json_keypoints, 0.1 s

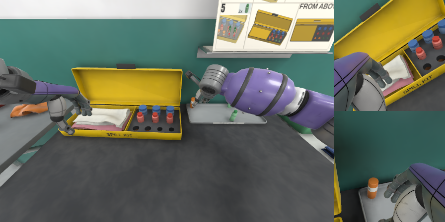R 659 -150 103, 25 26 -93, 75 -66 2, 39, tips 15 20 125, 24 74 125, 6 74 126, -10 40 66. L 434 252 193, 0 0 -100, -100 1 0, 60, tips 15 -9 124, 21 -84 125, 4 -84 125, -13 -85 121. Base. Head 0 38. Camera 197 0 412, 79 0 -62, 0 -100 0
{"right": {"points": [628.9, -181.9, 214.4, 637.2, -130.6, 102.2, 681.6, -170.1, 103.2], "thumb": [14.7, 19.7, 124.6], "index": [23.9, 74.0, 125.4], "middle": [6.3, 74.2, 125.7], "ring": [-9.9, 40.1, 65.8]}, "left": {"points": [433.8, 252.6, 312.6, 394.2, 253.0, 192.5, 474.0, 251.9, 192.7], "thumb": [15.0, -9.5, 123.9], "index": [20.9, -84.2, 125.3], "middle": [4.1, -84.4, 125.4], "ring": [-12.7, -85.1, 121.4]}, "base": [0.0, 0.0, 0.000], "head": [-0.002, 0.663]}

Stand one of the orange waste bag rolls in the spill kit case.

{"right": {"points": [640.5, -194.0, 209.5, 657.8, -140.4, 99.6, 697.5, -184.3, 100.3], "thumb": [14.9, 20.3, 124.6], "index": [23.8, 74.2, 125.4], "middle": [6.2, 74.3, 125.7], "ring": [-9.9, 40.0, 65.8]}, "left": {"points": [433.9, 252.7, 312.5, 394.2, 253.1, 192.4, 474.2, 251.9, 192.6], "thumb": [15.1, -9.3, 123.9], "index": [20.9, -84.3, 125.3], "middle": [4.1, -84.5, 125.4], "ring": [-12.7, -85.2, 121.4]}}
